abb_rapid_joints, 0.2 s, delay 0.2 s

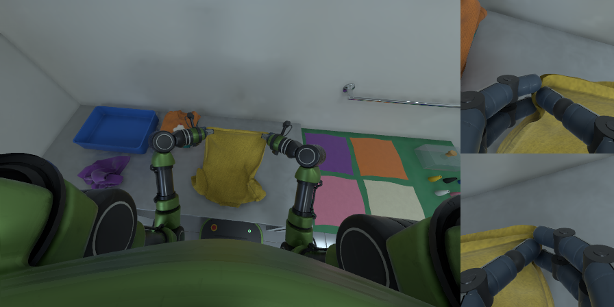R joints 2 -11 137 49 -78 90, 510 -134 192, 70 12 -70, -5 -97 -22, 0, tips 0 -6 146, 12 5 148, -12 3 148. L joints 8 -9 135 55 -83 86, 514 156 194, 70 -16 -70, 0 -98 22, 0, tips 0 7 143, 12 -5 145, -12 -6 145. Torso joints 598. Base. Head 5 62. Camera 96 6 784, 47 4 -88, 9 -100 0
T_ROB_R: MoveAbsJ [1.9,-10.7,136.5,48.9,-77.7,90.5], vmax, fine, tool0;
T_ROB_R: g_MoveTo 0.0;
T_ROB_R: Set_thumb [0.0,-6.0,145.8];
T_ROB_R: Set_index [11.5,5.5,147.9];
T_ROB_R: Set_middle [-11.5,2.8,147.7];
T_ROB_L: MoveAbsJ [7.9,-8.7,134.9,54.9,-83.5,86.2], vmax, fine, tool0;
T_ROB_L: g_MoveTo 0.0;
T_ROB_L: Set_thumb [0.0,7.3,143.0];
T_ROB_L: Set_index [11.5,-5.2,144.7];
T_ROB_L: Set_middle [-11.5,-6.4,145.0];
Set_torso [597.6];
Set_base [0.0,0.0,0.0];
Set_head [5.1,62.0];

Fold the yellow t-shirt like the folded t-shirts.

T_ROB_R: MoveAbsJ [1.1,-12.6,138.2,48.7,-77.4,90.6], vmax, fine, tool0;
T_ROB_R: Set_thumb [0.0,13.2,135.6];
T_ROB_R: Set_index [11.5,-11.3,139.8];
T_ROB_R: Set_middle [-11.5,-13.6,139.1];
T_ROB_L: MoveAbsJ [9.4,-10.7,136.6,55.9,-84.4,85.4], vmax, fine, tool0;
T_ROB_L: Set_thumb [0.0,-3.8,137.7];
T_ROB_L: Set_index [11.5,2.3,141.6];
T_ROB_L: Set_middle [-11.5,3.4,140.9];
Set_base [10.7,-3.0,-0.2];
